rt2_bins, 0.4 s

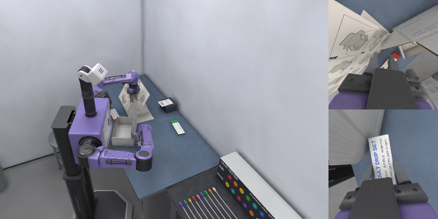R 323 147 922, -16 44 -88, 94 34 0, 56. L 249 519 1011, 0 0 -100, -64 -77 0, 32. Base. Camera 403 -1165 2222, 4 79 -61, 100 -2 4

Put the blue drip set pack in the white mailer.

0 142 70 133 128 128 122 109 128 128 128 128 128 128 169 128 128 128
